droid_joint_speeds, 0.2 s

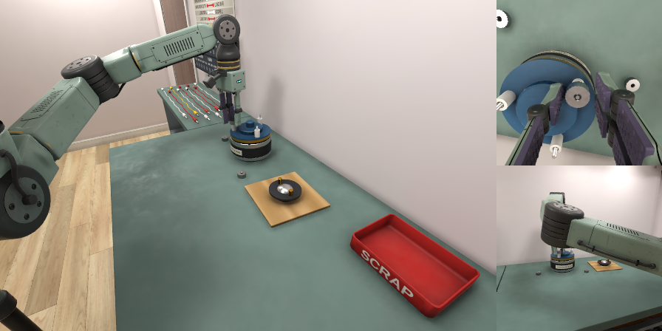R joints -51 104 78 81 77 104 149, 781 87 123, 0 0 -100, 4 100 0, 35. Torso joints 584. Base. Camera 319 -465 403, 58 61 -54, 71 -70 -4

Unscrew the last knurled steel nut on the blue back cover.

[0.02, 0.00, 0.01, -0.02, 0.00, 0.00, 0.00, 0.74, 0.000, 0.000, 0.000, 0.00]
